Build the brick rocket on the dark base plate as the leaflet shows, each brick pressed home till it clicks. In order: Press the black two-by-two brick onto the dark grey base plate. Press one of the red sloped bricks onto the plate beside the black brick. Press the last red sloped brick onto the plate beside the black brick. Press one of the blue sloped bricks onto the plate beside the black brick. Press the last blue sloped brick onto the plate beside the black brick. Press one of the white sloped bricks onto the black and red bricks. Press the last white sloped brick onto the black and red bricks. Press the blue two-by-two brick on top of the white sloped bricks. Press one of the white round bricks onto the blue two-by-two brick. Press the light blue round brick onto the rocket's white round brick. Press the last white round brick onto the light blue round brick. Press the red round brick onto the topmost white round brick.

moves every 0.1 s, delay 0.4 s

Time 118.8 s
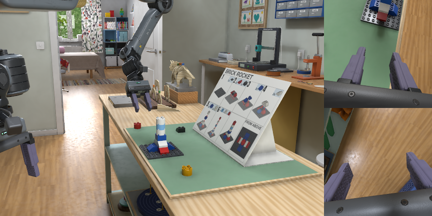C513 R423577403512599502446508416094e376521478 L481580576526569433407500464044e499469641

L496512511
L500508503
L501504500
hold
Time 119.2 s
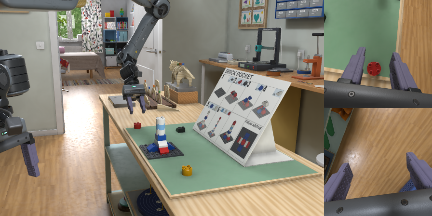C513 R423577404512599502446508416094e376521478 L475588595522569431405500469044e495474643

hold
L500503499
L500507499
L500514497
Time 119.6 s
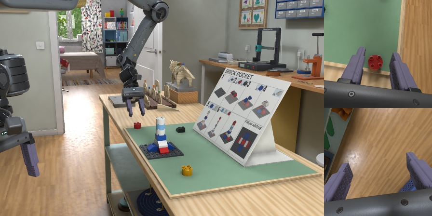C513 R423577403512599502446508416094e376521478 L474590596522569431405500469044e494478642

L501519496
L501520496
L501517497
L501512498
L501507499
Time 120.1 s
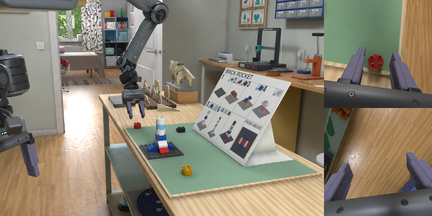C513 R423577403512599502446508416094e376521478 L474594596522570432405500469044e493481641

hold
hold
hold
L500500500500500499460
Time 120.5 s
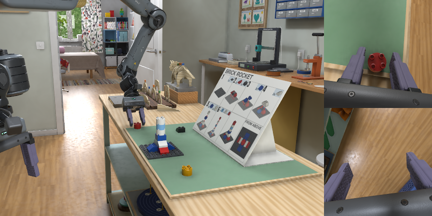C513 R423577403512599502446508416094e376521478 L475601594522569432405500469044e491487639

L500500500500500499460
L500500500500500500460
hold
L500500500500500500469
hold
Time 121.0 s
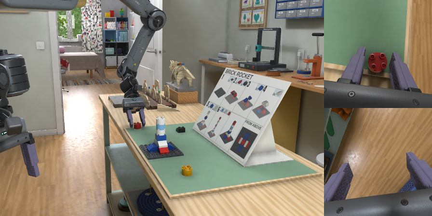C513 R423577403512599502446508416094e376521478 L475602594523569432405500469044e491487639

hold
hold
hold
hold
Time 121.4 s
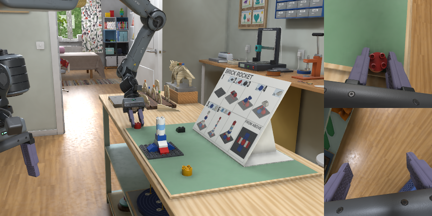C513 R423577403512599502446508416094e376521478 L475602594523569432405500469031e491487639

L500495500
L500489500
L501475500500501500500
L501462497
L505453487500503500500
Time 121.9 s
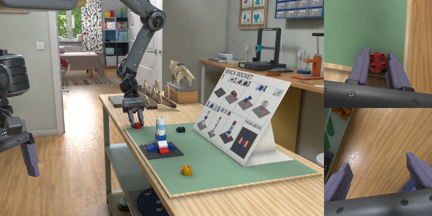C513 R423577403512599502446508416094e376521478 L474602594523569432405500469031e491487639

L509451474499506500500
L514457461499507500500
L517467452500507501500
L519476445500506501500
